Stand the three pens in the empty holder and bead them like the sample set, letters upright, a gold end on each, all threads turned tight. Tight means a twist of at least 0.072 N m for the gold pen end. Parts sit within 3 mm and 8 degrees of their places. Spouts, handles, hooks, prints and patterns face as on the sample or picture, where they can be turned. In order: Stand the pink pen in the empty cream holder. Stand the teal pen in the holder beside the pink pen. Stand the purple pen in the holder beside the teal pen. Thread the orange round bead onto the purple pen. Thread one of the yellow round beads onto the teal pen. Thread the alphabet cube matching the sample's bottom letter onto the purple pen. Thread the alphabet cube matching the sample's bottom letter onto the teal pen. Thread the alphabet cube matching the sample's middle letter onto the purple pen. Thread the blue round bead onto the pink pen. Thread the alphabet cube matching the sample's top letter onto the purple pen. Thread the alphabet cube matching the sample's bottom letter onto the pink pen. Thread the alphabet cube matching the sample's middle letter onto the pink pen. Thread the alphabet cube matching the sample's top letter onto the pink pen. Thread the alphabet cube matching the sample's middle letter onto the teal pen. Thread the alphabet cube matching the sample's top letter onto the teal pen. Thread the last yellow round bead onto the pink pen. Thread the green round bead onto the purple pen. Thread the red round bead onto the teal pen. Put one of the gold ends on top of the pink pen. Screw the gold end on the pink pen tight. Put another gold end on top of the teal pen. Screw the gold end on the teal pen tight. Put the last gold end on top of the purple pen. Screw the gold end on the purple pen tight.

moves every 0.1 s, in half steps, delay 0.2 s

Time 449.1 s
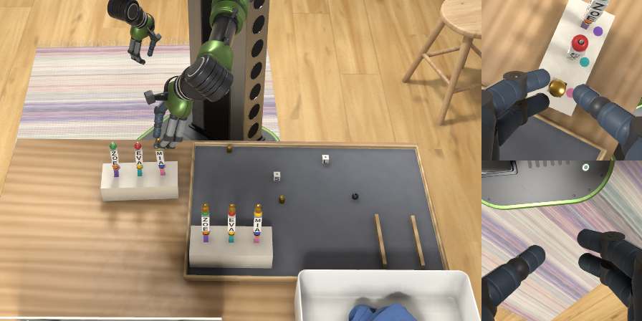C547 R428865716499600500438500421027t500477645i512522647m488522647e426729728 L462779534461590483461500592019t500519645i512482647m488482646e504721613

Lt500498500i500502500m500501500
Lt500495499i500505499m500504499
L500500502500492500500t500499500i500502500m500501500
L500500502500476500500t500496499i500504499m500504499
L499502504500464500500t500501500i500499500m500500501
L499500504500458500500
L497500505500456500500t500502501
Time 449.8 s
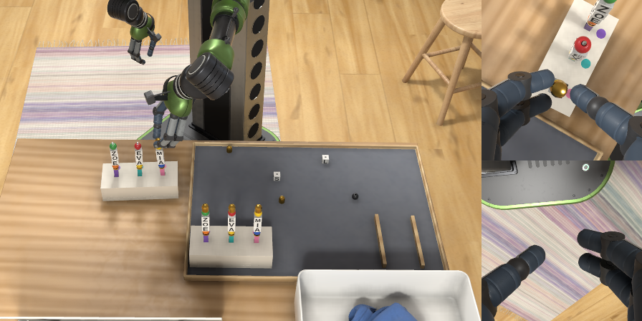C547 R428865716499600500438500421027t500477645i512522647m488522647e426729728 L462779534463591480453500588013t500515645i512486646m488485646e504722614

L497500504500456500500
L497502504500456500500
L497502504498456500500
L499502504498456500500
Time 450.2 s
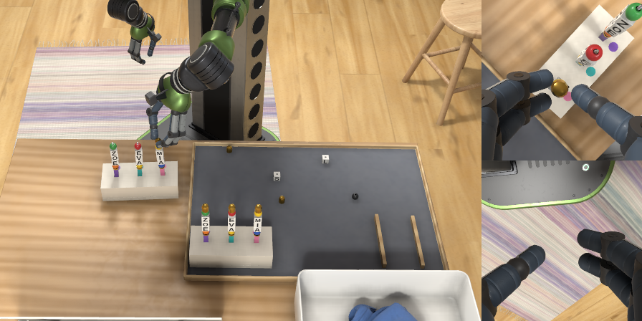C547 R428865716499600500438500421027t500477645i512522647m488522647e426729728 L461779534470591471431500572016t500517645i512484647m488484647e505725622

L499500504498456500500
L499502504500456500500
L497502504500456500500
L498500502500456502500
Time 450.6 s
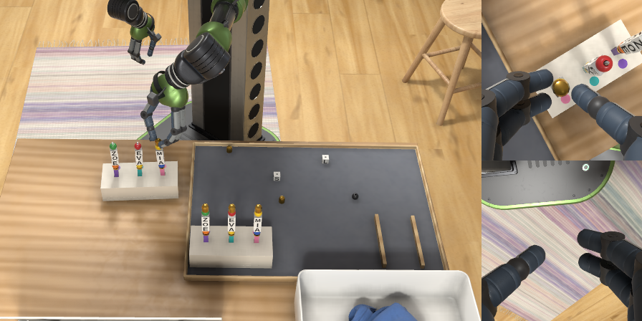C547 R428865716499600500438500421027t500477645i512522647m488522647e426729728 L461779534479591464413501550016t500517646i512484647m488484647e505727630

L498502502498456500500
L498500502498464500500
hold
hold
